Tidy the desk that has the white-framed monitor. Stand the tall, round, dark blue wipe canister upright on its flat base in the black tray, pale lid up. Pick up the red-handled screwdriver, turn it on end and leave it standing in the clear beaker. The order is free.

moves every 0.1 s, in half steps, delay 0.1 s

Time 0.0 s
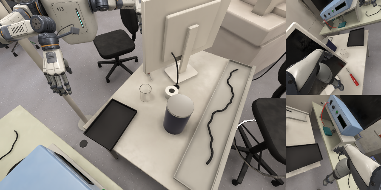C554 R420616354500600500520500402096t515488623i521606624m504606625r487607622l472604602e349585391 L495606440500600501480499598096t515512623i521394624m504394625r487393622l472396602e498605510

hold
L494502506501500503500
L485506514500498507500
L477512515501496514500
L472520511503496523500
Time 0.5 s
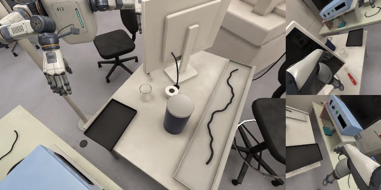C554 R420616354500600500520500402096t515488623i521606624m504606625r487607622l472604602e349585391 L493607442497600501479498598096t515512623i521394624m504394625r487393622l472396602e498606510

L471526506503494530500
L468532499503494534500
L469532493500492535500
L471534490500490535500
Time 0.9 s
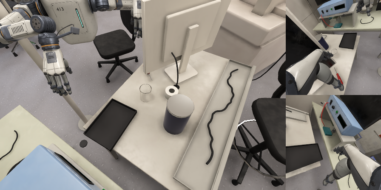C554 R420616354500600500520500402096t515488623i521606624m504606625r487607622l472604602e349585391 L485613442474596503476491597096t515512623i521394624m504394625r487393622l472396602e494610513

L473536486500490535500e482530503
L472536484500490535500
L475534480498490534500
L476538479498488534500
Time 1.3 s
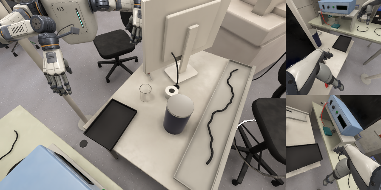C554 R420616354500600500520500402096t515488623i521606624m504606625r487607622l472604602e349585391 L478620439449586500472484595096t515512623i521394624m504394625r487393622l472396602e490615515

L478538475497486533500
L478540471495484532500
L478540466495482532500
L479540462496480530500
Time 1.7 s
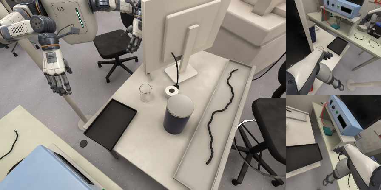C554 R420616354500600500520500402096t515488623i521606624m504606625r487607622l472604602e348585391 L471628433429570491467479592096t515512623i521394624m504394625r487393622l472396602e485620518

L483540458495478527500
L486540450495474525500
L489538444495470520500
L493536440494468515500
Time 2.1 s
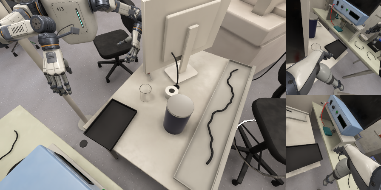C554 R420616354500600500520500402096t515488623i521606624m504606625r487607622l472604602e348585391 L467636422419553475456474586096t515512623i521394624m504394625r487393622l472396602e481625518

L500534433494466510500
L507530430497464505500
L511526430498462499500
L516522430499462495500
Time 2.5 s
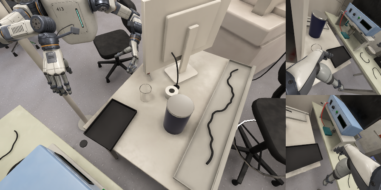C554 R420616354500600500520500402096t515488623i521606624m504606625r487607622l472604602e348585391 L468643407425546453438473573096t515512623i521394624m504394625r487393622l472396602e480630514

L520518431498462492500
L525518431499462490500
L530514434499464490500
L535512437500464488500
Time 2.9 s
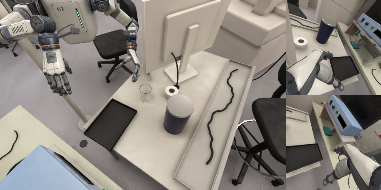C554 R420616354500600500520500402096t515488623i521606624m504606625r487607622l472604602e349585391 L473647391443549434419478554096t515512623i521394624m504394625r487393622l472396602e478640502

L538512439499464486500
L543512444499464486500
L548510447498464487500
L551510449498466487500
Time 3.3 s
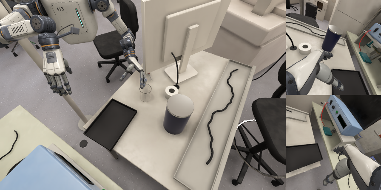C554 R420616354500600500520500402096t515488623i521606624m504606625r487607622l472604602e349585391 L483650377467552421406486530096t515512623i521394624m504394625r487393622l472396602e471650486

L556510449498466487500
L561508455495466488500
L568508459494466487500
L574510465493466489500e480498444
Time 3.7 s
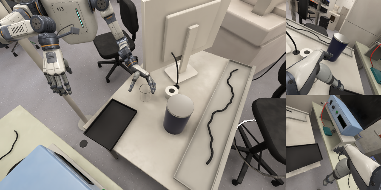C554 R420616354500600500520500402096t515488623i521606624m504606625r487607622l472604602e349585391 L496651366493552415400495505096t515512623i521394624m504394625r487393622l472396602e463653471

L581510469490464489500e497492447
L589508476489464491500e503488451
L594508483487468495500e503484451
L590508489486472496500e505484456
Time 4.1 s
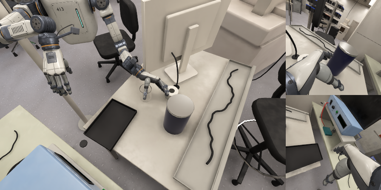C554 R420616354500600500520500402096t515488623i521606624m504606625r487607622l472604602e348585391 L516653359519545413402502480096t515512623i521394624m504394625r487393622l472396602e461652459

L576508496488476497500e509484466
L557506501490484501500e509488477
L537504504493490500500
hold
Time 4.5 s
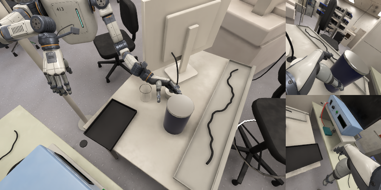C554 R420616354500600500520500402096t515488623i521606624m504606625r487607622l472604602e348585391 L531654358532537413406500466096t515512623i521394624m504394625r487393622l472396602e463648451

hold
hold
Lt500501499i500498499
Lt500508497i500491496m500495498r500498499
Lt499515492i500484491m500490494r500492495l499495497
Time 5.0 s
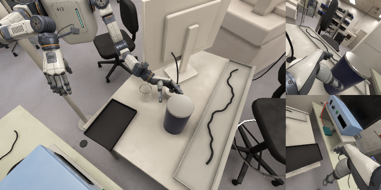C554 R420616354500600500520500402096t515488623i521606624m504606625r487607622l472604602e349585391 L532654358533536413407500464096t515512623i521394624m504394625r487393622l472396602e463648450

Lt501520487i500479485m500481487r500485490l499489492
Lt499517487i500483488m500481486r500483488l498482484
Li500490490m500487490l499487487
Lt500506494i500495494m500494494r500492494
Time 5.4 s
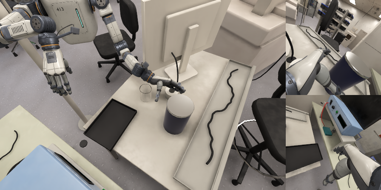C554 R420616354500600500520500402096t515488623i521606624m504606625r487607622l472604602e349585391 L532654358533536413407500464096t515533611i521374611m504373612r487377611l470381591e463648450

Lr500494495l499495494
Lt501500499m500499499l500498497
L502500492l500498498
L508504479l500499499
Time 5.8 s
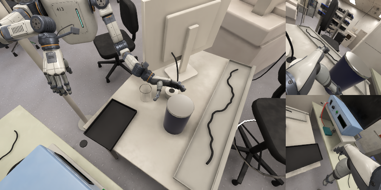C554 R420616354500600500520500402096t515488623i521606624m504606625r487607622l472604602e349585391 L532654358533536413407500464096t515536606i521371607m504370608r487370605l470376584e463648450

L514508462l500499500
L517510447t500499501i500501501m500501501r500501501l500501501
L519510444t500498502m500501500
L521510445t500495504i500503502m500502501r500503502l501502502
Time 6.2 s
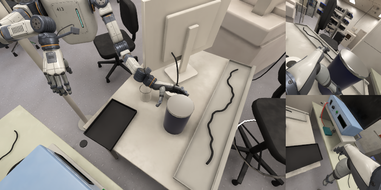C554 R420616354500600500520500402096t515488623i521606624m504606625r487607622l472604602e349585391 L535656348533536413407500465096t515536607i521371607m504370609r487370605l469376584e465643442

L517508456t500498502i500501501m500501501r500502502
L512506468t500493504i500504502m500502501
L507506481t500501499i500499500m500499500
Lt500497502i500501501m500501501r500504503l501503504
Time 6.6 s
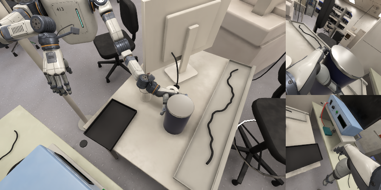C554 R420616354500600500520500402096t515488623i521606624m504606625r487607622l472604602e349585391 L538658339533536413406500465096t515532610i521374609m504372609r487372607l470377586e468632431

Lr500504503
Lt500497502i500502501r500504503
Lt500503498i500499500r500497498l499498498
Li500499500
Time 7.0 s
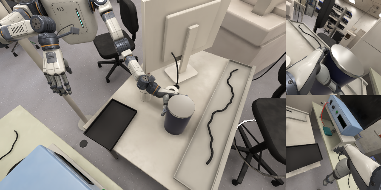C554 R420616354500600500520500402096t515488623i521606624m504606625r487607622l472604602e349585391 L539658339533536413407500464096t515530611i521374610m504373610r487376610l471380589e469631430

Lt500504497
Lt500502499r500499499
Lt500500501i500502502m500500501r500502501l501502502
Lt500495505i500506505m500504504r500506505l502505505
Lt500494505i500506505r500505504
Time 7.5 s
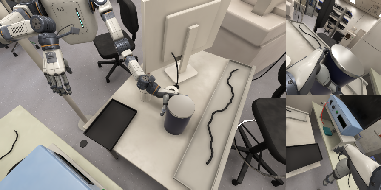C554 R420616354500600500520500402096t515488623i521606624m504606625r487607622l472604602e349585391 L539658339533536413407500464096t515534609i521373610m504373611r487372607l470378587e469631430

Li500507505m500505504r500505504l501503503
Li500507504m500505504r500506504l500503503
Lt500498501i500506504m500505504l500503503
Lt500498501i500505504m500505504r500505504l500504503
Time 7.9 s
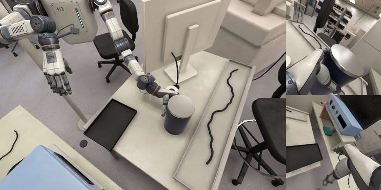C554 R420616354500600500520500402096t515488623i521606624m504606625r487607622l472604602e349585391 L539658339533536413407500464096t515528614i521382616m504378616r487379613l472383592e469631430

Lt500497502i500504503m500506504r500505503l500504503
Lt500496502i500506503m500506503r500505503l500504504
Lt500496503i500502501m500506504r500505503l500506505
Lt500496502m500505503r500504503
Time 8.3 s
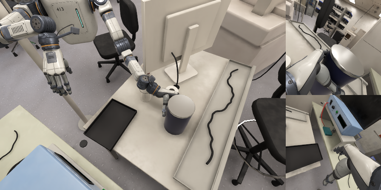C554 R420616354500600500520500402096t515488623i521606624m504606625r487607622l472604602e349585391 L539658339533536413407500464096t515524616i521387620m504385621r488386617l472388596e469631430

Lt500496503m500505503r500504503l500505503
Lt500496502m500506502r500505502l500505503
Lt500496502m500501500r500506501
Lt500491502i500506502m500503500r500504501
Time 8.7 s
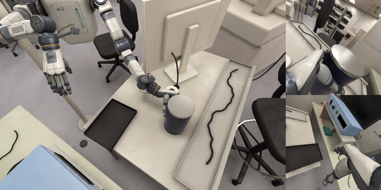C554 R420616354500600500520500402096t515488623i521606624m504606625r487607622l472604602e349585391 L539658339533536413407500464096t515520619i521387620m504390624r488391621l472395601e469631430

Lt500478505i500513504m500507501r500504501
Lt501465506i500520506m500513502r500507502
Lt500464505i500520505m500514502r500505501
Lr500508502
Lt500464504
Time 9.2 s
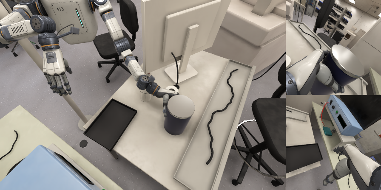C554 R420616354500600500520500402096t515488623i521606624m504606625r487607622l472604602e349585391 L538658339533536413406500465096t515516621i521390621m504391624r488393621l472397603e468631430

hold
hold
L500490500t498466504i500521506r500506502
L496476500501502503500
L476464493500506500500
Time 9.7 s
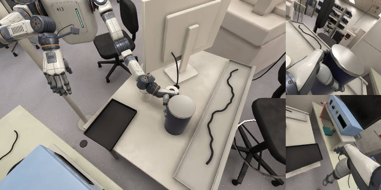C554 R420616354500600500520500402096t515488623i521606624m504606625r487607622l472604602e349585391 L539658339533537413407500464096t516515622i520388621m504389624r487392621l472397603e468631430

L451462489498510499500t500467503m501516502r501509502
L430468489498514499500e480534525
L416476489500518500500e495534536
L404480490500522500500e496530537
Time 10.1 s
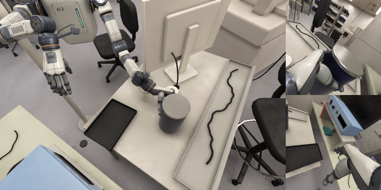C554 R420616354500600500520500402096t515488623i521606624m504606625r487607622l472604602e349585391 L529651338527537411404500471096t514515622i521388621m503389624r487391621l472397603e464637434

L402484489498522499500t501469503m501517502e491526532
L399480489498522499500e497522528
L403476496498522499500e497518524
L405470500498524499500
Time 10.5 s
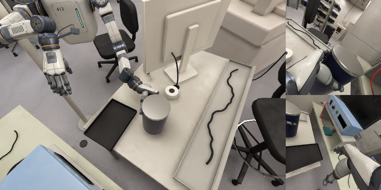C554 R420617354500600500520500402096t515488623i521606624m504606625r487607622l472604602e349585391 L506648335512538408401500487096t514514622i521388621m503389624r487391621l472397603e463643441

L401466502498524499500e489514519
L402466505498522499500t500470503i499523506e504510516
L404474508500520500500e502508515
L404488513499520502500e488512516
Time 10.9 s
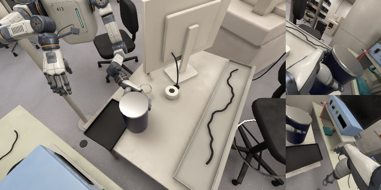C554 R420616354500600500520500402096t515488623i521606624m504606625r487607622l472604602e349585391 L484642336497537407400500504096t515515622i521388621m503389624r487391621l472397603e462646445

L401500514497520501500e494510518
L411516513498518499500e500508516
L424526511498514499500e491510515
L438528510500510500500e490510513
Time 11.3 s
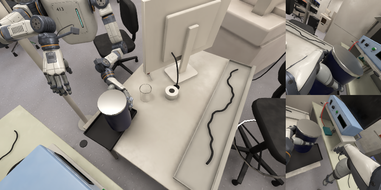C554 R420616354500600500520500402096t515488623i521606624m504606625r487607622l472604602e349585391 L463643339483537409402500518096t515515622i520388621m503389624r487391621l472397603e460648449

L454522507500508500500t499471503m502517502r502510503e503502506
L476514505e510498503
hold
Lt499472503r502511503
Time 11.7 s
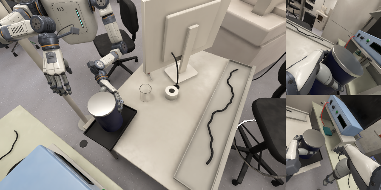C554 R420616354500600500520500402096t515488623i521606624m504606625r487607622l472604602e349585391 L452648340478537410403499523096t515515622i520388621m503389624r487391621l472397603e460649451

hold
hold
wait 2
L498498503497500501500m502518502r501512503
L497500505
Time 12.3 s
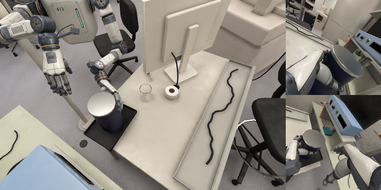C554 R420616354500600500520500402096t515488623i521606624m504606625r487607622l472604602e348585391 L452648340478537410403499523096t515515622i520388621m503389624r487391621l472397603e460649451

L496502507496502502500
L496502507495502501500t498473503i500523506m501518502
L497502505
L497504505497500501500
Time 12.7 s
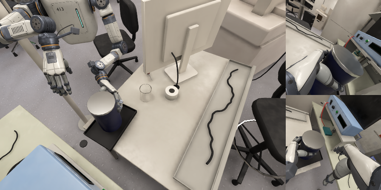C554 R420616354500600500520500402096t515488623i521606624m504606625r487607622l472604602e348585391 L452649341477534409403499524096t514515622i520388621m503389624r487391621l472397603e460650452

L497506505
L498508503497500501500
L496508502
L498508503497500501500
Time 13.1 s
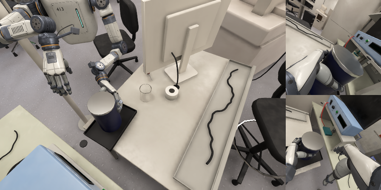C554 R420616354500600500520500402096t515488623i521606624m504606625r487607622l472604602e349585391 L451651342477533408403499524096t514515622i520388621m503389624r487391621l472397603e459651454

L498508503
L499510502499500502500
L499510502
L501508503
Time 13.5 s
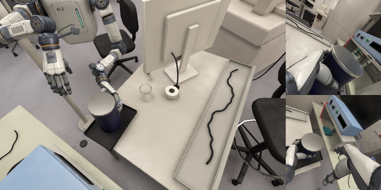C554 R420616354500600500520500402096t515488623i521606624m504606625r487607622l472604602e349585391 L451653342476532408403498524096t514515622i520388621m503389624r487391621l472397603e458651455

L499508502
L499508502497500501500
L499510502
L499510502t499474503i499524505r502513503
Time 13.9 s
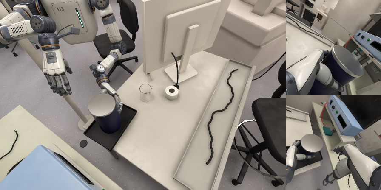C554 R420616354500600500520500402096t515488623i521606624m504606625r487607622l472604602e349585391 L450656343476531408403498524096t514515622i520388621m503389624r487391621l472397603e458652456

L499510502
L500508500
L500498500500500500500
hold
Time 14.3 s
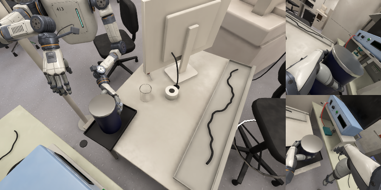C554 R420616354500600500520500402096t515488623i521606624m504606625r487607622l472604602e349585391 L450657343476530408403499524096t515515622i521389621m504389624r488392621l472397603e457652456

hold
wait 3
L502500501t498476503i499521505m501515502r501510502
Lt499489502i500509503m501507501r500505501
Lt500501500i500499500m500499500r500499500
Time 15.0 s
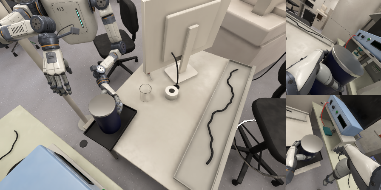C554 R420616354500600500520500402096t515488623i521606624m504606625r487607622l472604602e348585391 L450657343476531408403499524096t515515622i520389621m504389624r487392621l472397603e457652456

Lt500503499i500498498m500498498r500498499l500497498
Lt500504499i500496497m500496497r500496498l500495497
Lt501508496i500490493m500491493r500489492l500490493
Lt506516488i500485489m500489492r500486490l500488490
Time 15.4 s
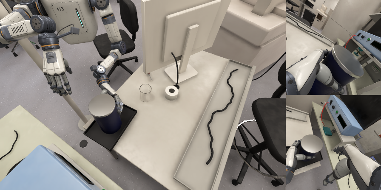C554 R420616354500600500520500402096t515488623i521606624m504606625r487607622l472604602e348585391 L450657343476530408403499524096t514519620i520387619m504387622r487389620l472394601e457652456

Lt500515488i500491493r500490492l500491493
Lt499506494i501499499l499494494
Lt497499500l500497497
Ll500498498
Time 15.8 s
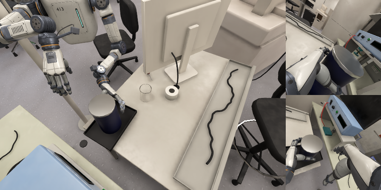C554 R420616354500600500520500402096t515488623i521606624m504606625r487607622l472604602e348585391 L450657343476530408403499524096t516534610i521375610m504376614r487376611l471382592e457652456

Li500501501
Li500497498m500497497r500496497l499497497
L501496510502500501500t500505494i500493494m500494494r500493494l498494494
L506490525
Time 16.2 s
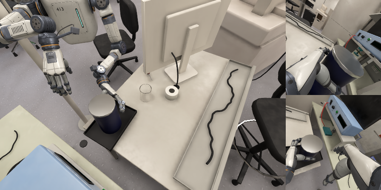C554 R420616354500600500520500402096t515488623i521606624m504606625r487607622l472604602e349585391 L450657343476531408403498524096t515530612i521375611m504375613r487374609l471379588e457652456

L512484539t500504496
L513480552t500502498
L515476560
L517476566e533498554
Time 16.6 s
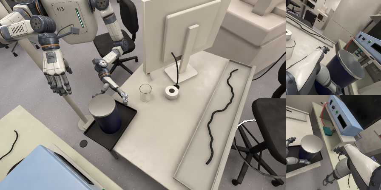C554 R420616354500600500520500402096t515488623i521606624m504606625r487607622l472604602e348585391 L453653353476531408403498524096t515536607i521370607m504370608r487369604l470376585e460653463

L515478558e531494546
L511482544
L506490525
L501496510
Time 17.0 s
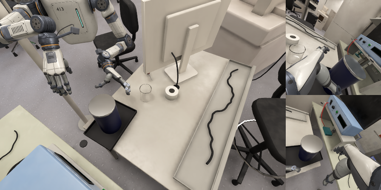C554 R420616354501600500520500402096t515488623i521606624m504606625r487607622l472604602e348585391 L456648364476531408403498524096t515536606i521370607m504370608r487369604l470376585e466652474

hold
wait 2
Lt500499501i500502502
Lt500494506i501508508m501504504r500513506l500501502
Lt501486512i502515513m502512510r500553509l501523517
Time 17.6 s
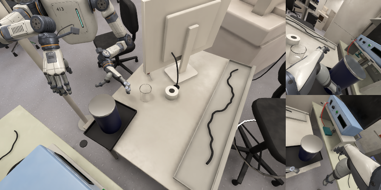C554 R420616354500600500520500402096t515488623i521606624m504606625r487607622l472604602e349585391 L456648365476531408403498524096t515536607i521371608m504370608r487370604l469376585e467652475

Lt498481514i502522515m502515513r502583482l506565515
Lt501482511i502515509m502518512r503572457l509580484
Lt503488506i500510505m501514508r503536458l507558460
Lt501494502i500504502l504521461
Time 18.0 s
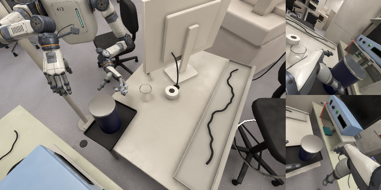C554 R420616354500600500520500402096t515488623i521606624m504606625r487607622l472604602e349585391 L456648365476531408403498524096t515516622i524391623m506388623r489457581l477453589e466652475

Ll501502485
L500502500501500498500t498497501i500504502m500503501r500501496l501500494
L506502510502496497500t499489501i500512501m500512500
L511504525503492495500i500512501m500512500r500500497
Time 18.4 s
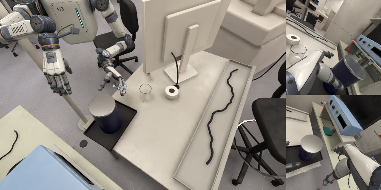C554 R420616354500600500520500402096t515488623i521606624m504606625r487607622l472604602e349585391 L456648365477532408403499524096t515511623i524396625m506395626r490460568l479461561e466652475

L516510544505488491500t500487501i500512500m500511500
L522518562509482489500t500488500i500511500m500512500
L524524570513478487500t500487500i500511500m500512500e493498547
L523528572518476485500t500489500i500511500m500512500
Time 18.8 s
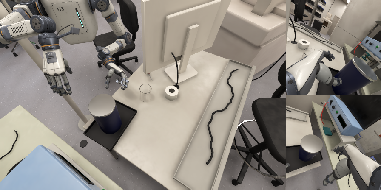C554 R420616354500600500520500402096t515488623i521606624m504606625r487607622l472604602e349585391 L461651376490538408401504513067t515494625i524413626m506412625r490460566l479461560e465653482

L523530567523476485500t500499500i500501500m500503500
L520534561525476489500t501490499i500505499m500505499r500500498l500500498
L517536557527476490500t500497500i500504500m500505500r500500499l500500499
L517536554528478491500t500496500
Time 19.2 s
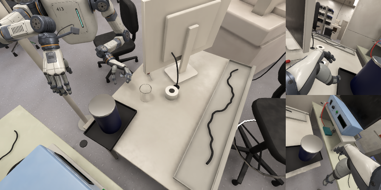C554 R420616354500600500520500402096t515488623i521606624m504606625r487607622l472604602e348585391 L466659390510553416401513496050t515485624i524420625m506420625r490460565l479461559e462652490

L519534551527480493500t500492499i500504500m500504499e487502511
L520534549528478496500t499500500i500501500m500501500r500500501l500500501e487502506
L518532548529480498500t500501500
L520532549531480499500m500499501
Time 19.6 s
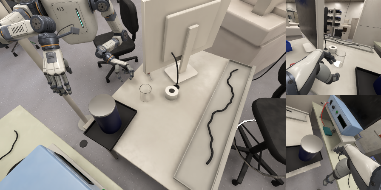C554 R420616354500600500520500402096t515488623i521606624m504606625r487607622l472604602e348585391 L471667402525569432403520484041t515481624i523425625m506425625r490460566l478461559e458653493

L523530548531480502500t500501500
L525528548530482504500
L529526550531484507500e475502511
L533522554532484509500e477502512
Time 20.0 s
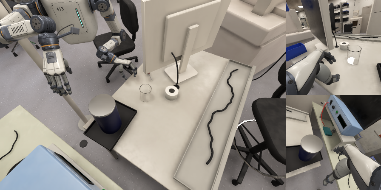C554 R420616354500600500520500402096t515488623i521606624m504606625r487607622l472604602e348585391 L477674414532583454406523476044t515483624i524424625m506424626r490460566l478461560e455653494

L538516557531484511500
L546512564530484513500e498496515
L553504571527486518500e494494522
L558494574523490523500e504490525
